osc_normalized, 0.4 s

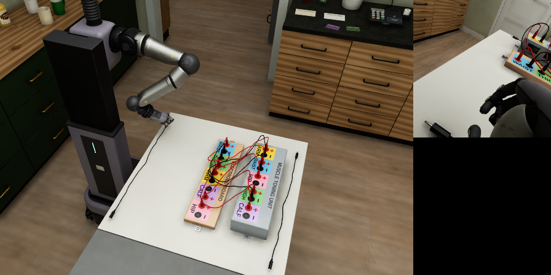R -14 -334 58, 45 1 -90, 5 -100 1, 10, tips 14 23 90, 14 56 91, 5 37 62, -8 34 56. Base. Camera -1149 -945 1185, 68 24 -69, 34 -94 1

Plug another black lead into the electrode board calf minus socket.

[0.006, 0.016, -0.080, 0.007, -0.018, 0.000, 0.75, 0.000, 0.000, 0.000, 0.000, 0.000, 0.000, 0.000, 0.000, 0.000, 0.000, 0.000, 0.000, 0.000, 0.000, 0.000]
